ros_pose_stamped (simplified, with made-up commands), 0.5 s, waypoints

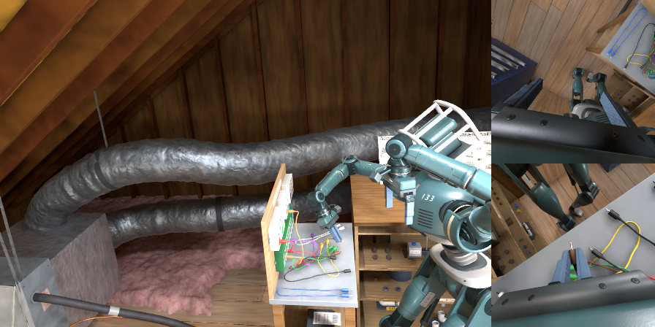R 346 -262 82, -35 32 -88, 66 75 0, 12. L 331 250 448, 0 0 -100, 0 -100 0, 110. Base. Camera 886 1316 1038, -10 -94 -32, -98 14 -11
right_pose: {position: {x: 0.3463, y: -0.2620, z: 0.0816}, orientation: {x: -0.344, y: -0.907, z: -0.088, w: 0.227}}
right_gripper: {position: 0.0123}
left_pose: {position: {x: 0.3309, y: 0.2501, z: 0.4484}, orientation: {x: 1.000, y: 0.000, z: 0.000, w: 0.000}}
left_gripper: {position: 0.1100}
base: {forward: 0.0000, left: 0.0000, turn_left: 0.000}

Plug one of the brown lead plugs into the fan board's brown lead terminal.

right_pose: {position: {x: 0.3437, y: -0.2653, z: 0.0842}, orientation: {x: -0.373, y: -0.896, z: -0.096, w: 0.223}}
right_gripper: {position: 0.0004}
left_pose: {position: {x: 0.3311, y: 0.2503, z: 0.4482}, orientation: {x: 1.000, y: 0.000, z: 0.000, w: 0.000}}
base: {forward: 0.0002, left: 0.0000, turn_left: 0.000}
